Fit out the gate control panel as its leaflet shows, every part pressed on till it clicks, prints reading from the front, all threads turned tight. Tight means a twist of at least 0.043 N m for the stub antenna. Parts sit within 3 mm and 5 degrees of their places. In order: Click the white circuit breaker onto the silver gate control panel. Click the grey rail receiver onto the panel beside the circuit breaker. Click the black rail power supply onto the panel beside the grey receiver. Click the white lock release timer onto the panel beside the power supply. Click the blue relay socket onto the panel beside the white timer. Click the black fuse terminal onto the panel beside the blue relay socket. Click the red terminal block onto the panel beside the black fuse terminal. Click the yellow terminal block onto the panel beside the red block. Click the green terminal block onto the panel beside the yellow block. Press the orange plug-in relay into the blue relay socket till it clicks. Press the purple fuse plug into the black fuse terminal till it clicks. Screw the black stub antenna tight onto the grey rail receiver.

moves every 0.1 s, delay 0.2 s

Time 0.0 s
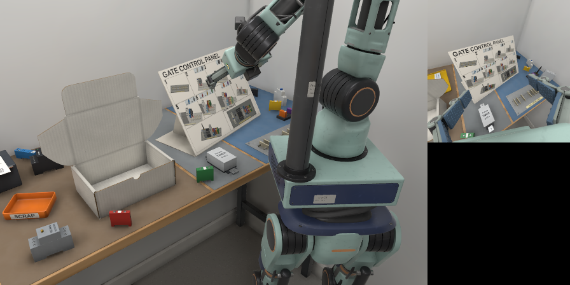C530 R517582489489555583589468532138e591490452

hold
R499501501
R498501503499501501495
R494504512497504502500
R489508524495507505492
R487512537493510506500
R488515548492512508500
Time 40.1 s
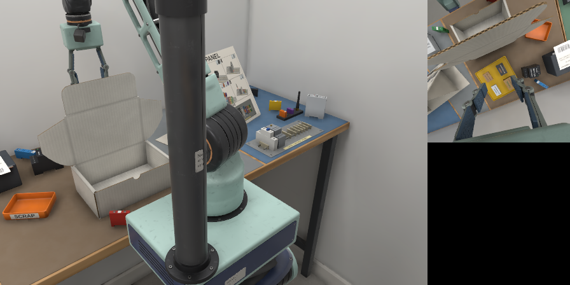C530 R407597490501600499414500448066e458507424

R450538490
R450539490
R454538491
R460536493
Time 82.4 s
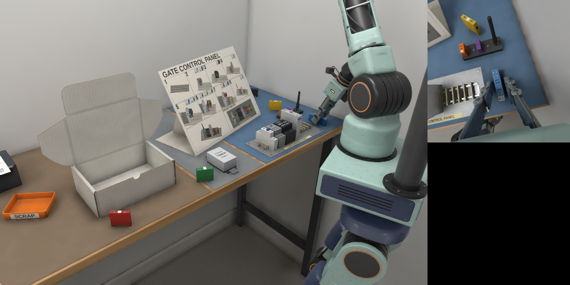C530 R606648562474591532576499565031e587512505

R500490502500470486500
R500493502500464484520
R500494502499462484500
R500495501498461485521
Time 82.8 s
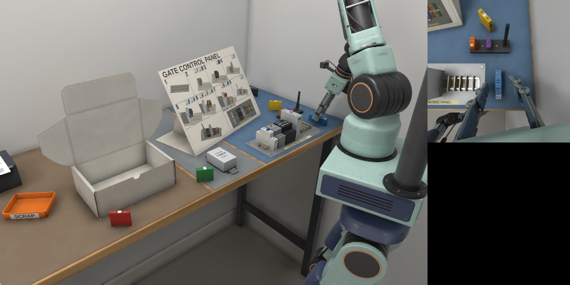C530 R606643563479595524547488588056e584510502

R500495501497460486500
R500495501496460487519
R500495502495461489500
R500497502494463491511
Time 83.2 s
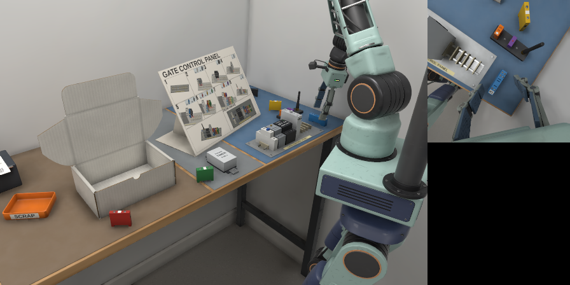C530 R606641563490599512486487598083e579511501

R501500501495471493500
R500504500496481496500
R499504500498490498500
R500503500
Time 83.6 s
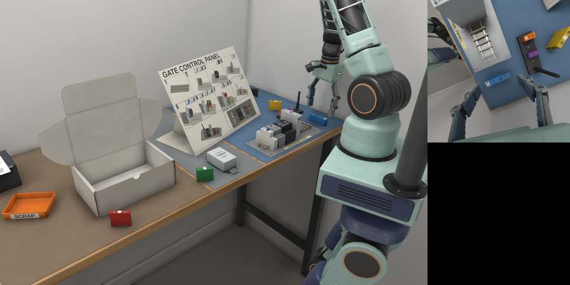C530 R606640564499600501441498580098e577513503

hold
hold
R500500500500500500500
hold
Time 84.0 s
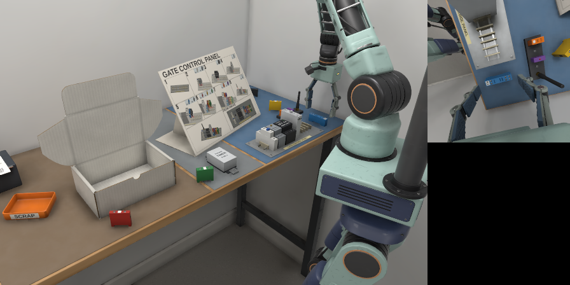C530 R606641564500600500436500577098e576514504

hold
R500501500
R501503501500500500497
R501509500
R501514500500500500491
R500516500
R500514500500499500500
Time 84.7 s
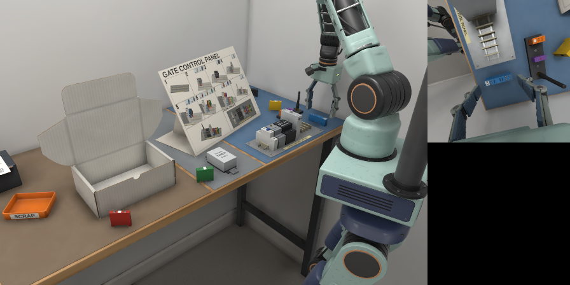C530 R606644564500600500436500577093e576516506

R500510500
R500505500
hold
R500500500
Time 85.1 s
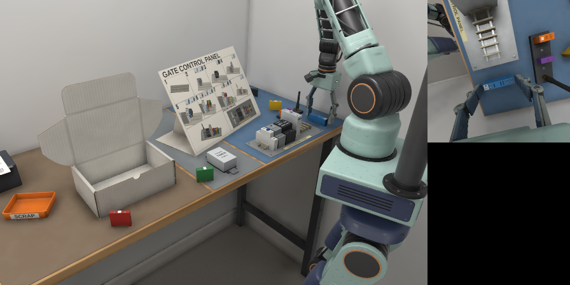C530 R606649564500600500435500576089e577518508

R500500500500500500475
Re497502500
hold
hold
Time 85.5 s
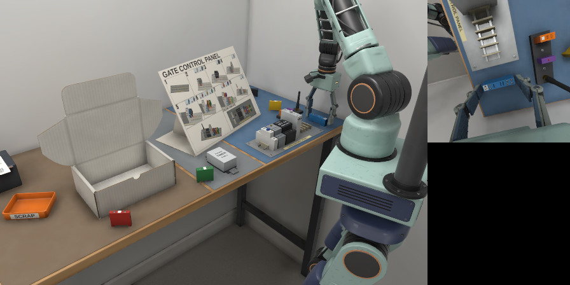C530 R606649564500600500435500576080e576518508

hold
hold
hold
hold
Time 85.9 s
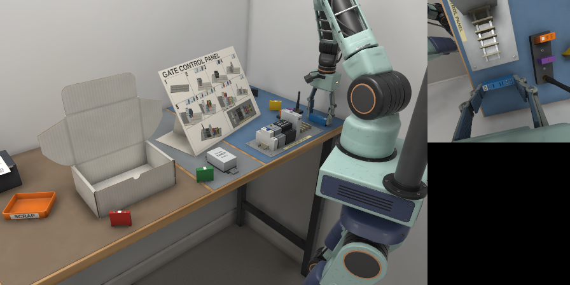C530 R606649564500600500435500576075e576518508

R500499500
R500498500
R499492500
R497485498
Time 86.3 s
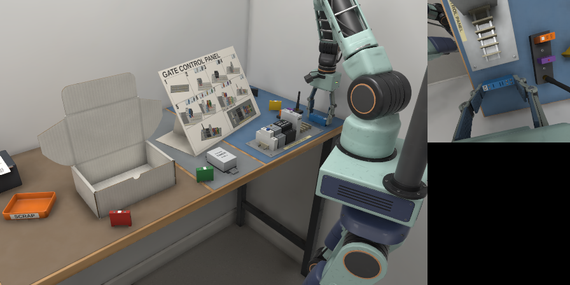C530 R606649564500600500435500576075e576518508

R491474493
R483467486
R474467479500501500500
R466472474
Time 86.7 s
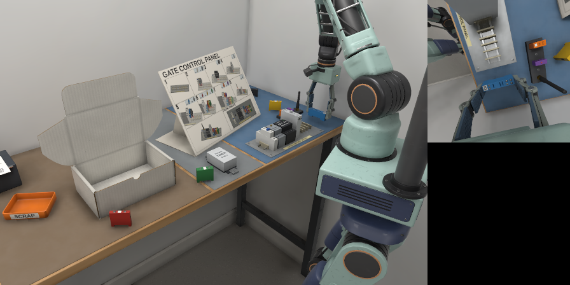C530 R602639561500600500435500576075e575511500

R460486470
R459501469
R463514472
R470521478
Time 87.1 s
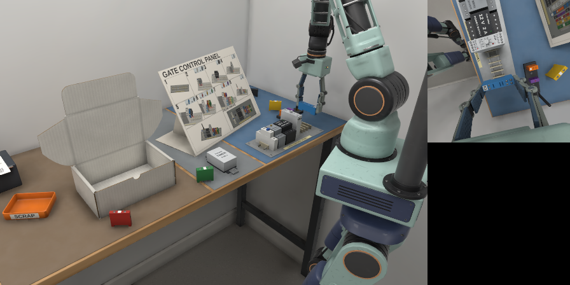C530 R586632548500600501436500577075e571504484

R481521487500501501500
R491516493
R498509498
R499504499
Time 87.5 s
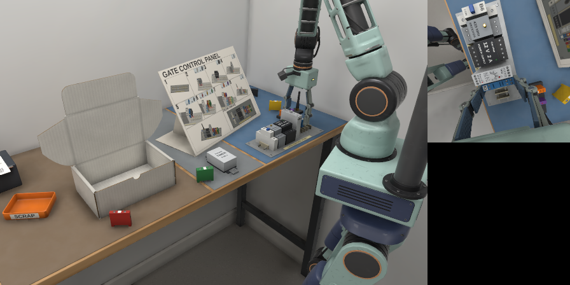C530 R577640542500600501436500577075e567505483

hold
R500500500
hold
hold
hold
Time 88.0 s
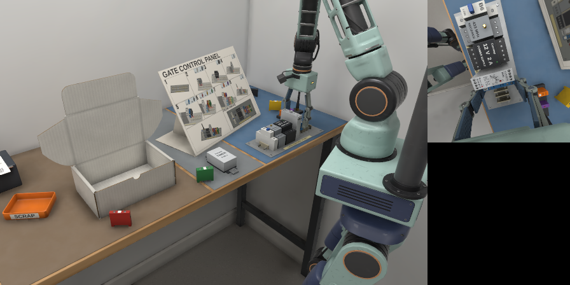C530 R577641541500600501436499577075e567505484

R500501499500499500500
R499504497499499499500
R499507497
R499508499
R500509500
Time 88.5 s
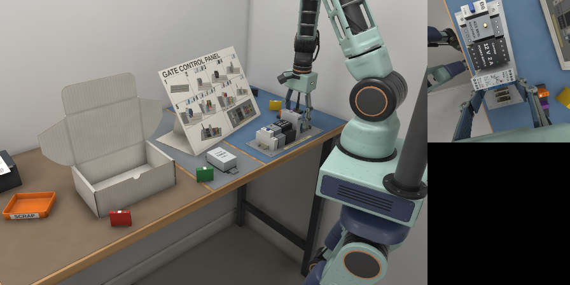C530 R577642541501600500436501577075e566506485

R500509500
R501509500
R501510500
R501510500
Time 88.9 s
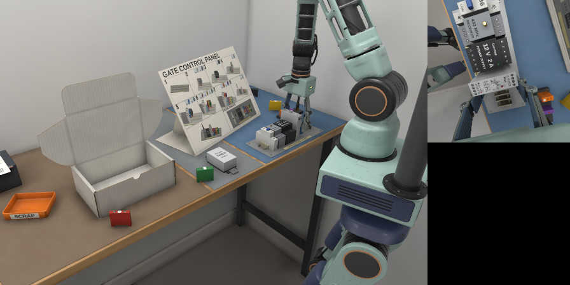C530 R577646541501600500436501577075e565508487

R501513500
R501517500
R500518500
hold
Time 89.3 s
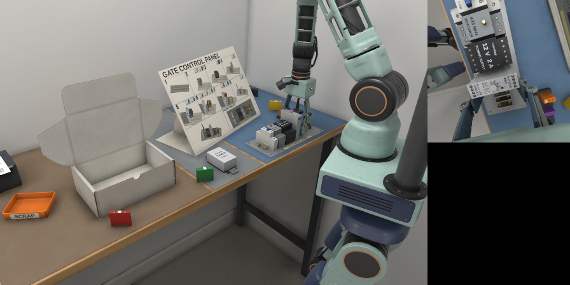C530 R577648540500600500436501577075e565509489

hold
R500511500
R501506500
R500503500500500500500
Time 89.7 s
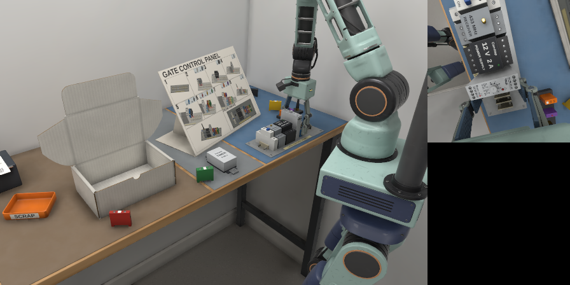C530 R577648540500600500436500577075e565509489

R500501501
hold
hold
R500500501
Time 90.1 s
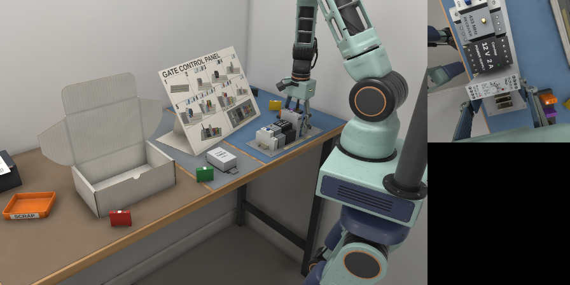C530 R577648540500600500436500577075e565508488

R500499501
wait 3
R500499501500500500516
hold
R500499500
hold
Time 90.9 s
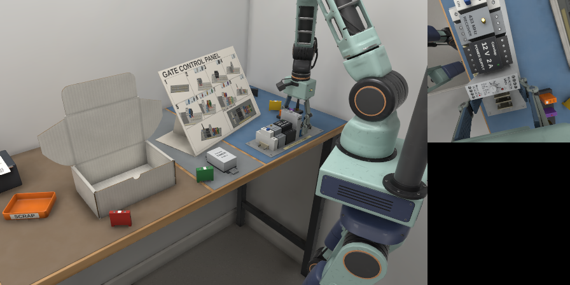C530 R577648541500600500436500577087e565508488

hold
R500499499
R500494500500499500500
R500487501500498500500
R499478505501493500500
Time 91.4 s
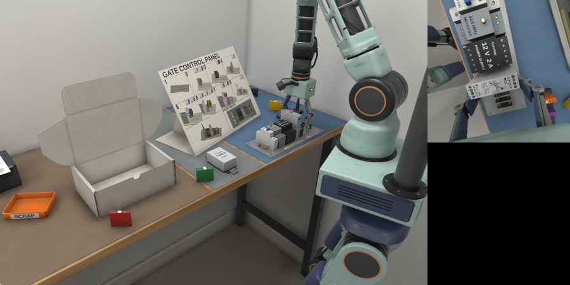C530 R577647541500600500436500577091e566508487

R496469512501485499500
R493465521501475499500e506491488
R490468528502466499500
R489475532503461498497
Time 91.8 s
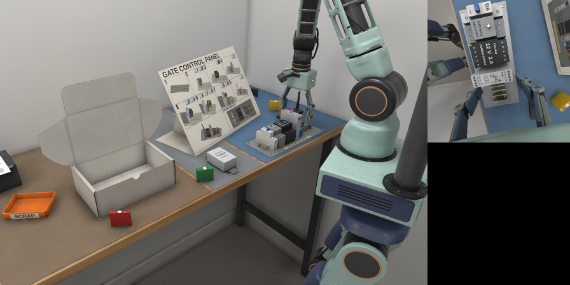C530 R576636544501600501424500565091e569503482

R488484533503459498497
R487492534502459497500
R488496535503459497500
R488498534503458497500
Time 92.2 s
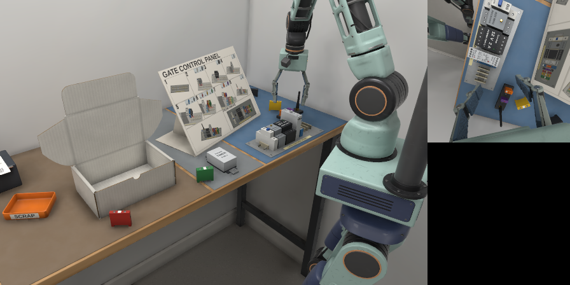C530 R570626558501600505401501511088e571504485

R488498534503458496500
R488498534503458495500
R487498534503458495500
R488498534503459495497
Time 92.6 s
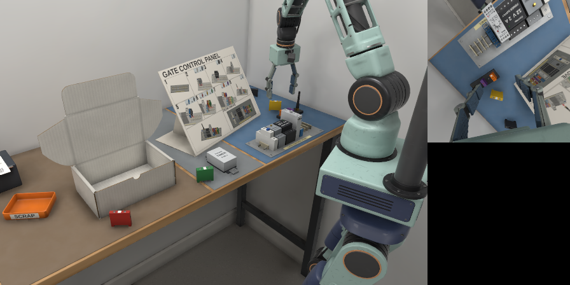C530 R565625573502599510413507450088e571508494

R488498534503459495500
R488498534503459494500
R488499534503458493500
R488499533502459492500
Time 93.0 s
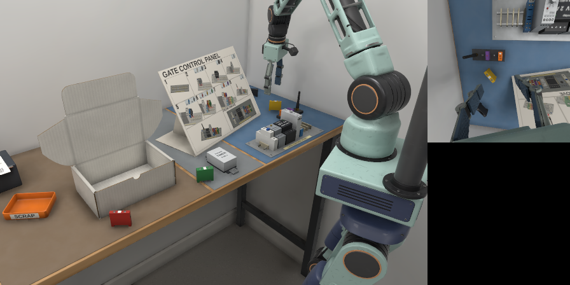C530 R559624588502599515460514409085e573514503

R488499534502459492500
R488499534503459492500
R488500535503458491497
R488501534503459490500e498524520
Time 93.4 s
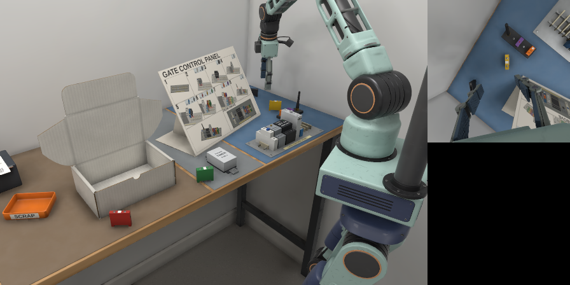C530 R554624602503598519522518404085e574523512

R487502534502459490500e498528520
R487506534502459490500e499532521
R489511535502460489500
R489517531502463490500
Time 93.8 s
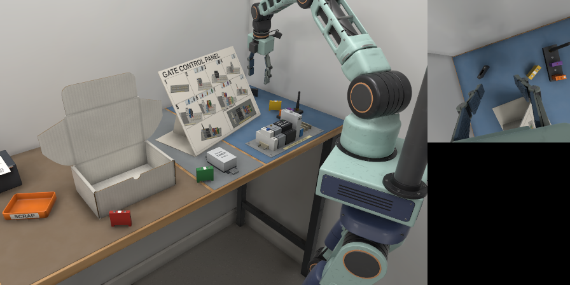C530 R548624617504597524576513436082e574535521

R491521526502469492500
R494522518502478494500
R496520510502488497500
R497514505
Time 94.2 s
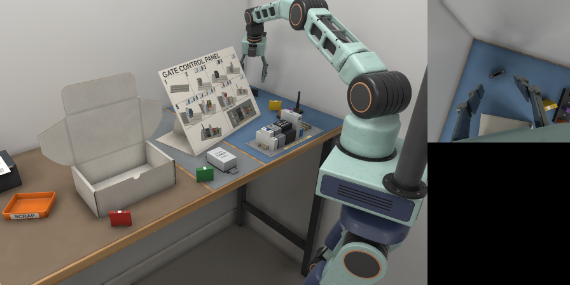C530 R544632629504596528598502481082e572553529

R499507502501499500500
R500503501
hold
hold
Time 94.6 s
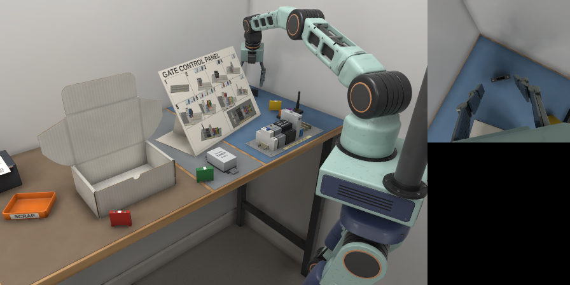C530 R543638631503596529599500489082e572555530

hold
hold
R500501499500501500500
R501504499500501500496
R503510500500501500500
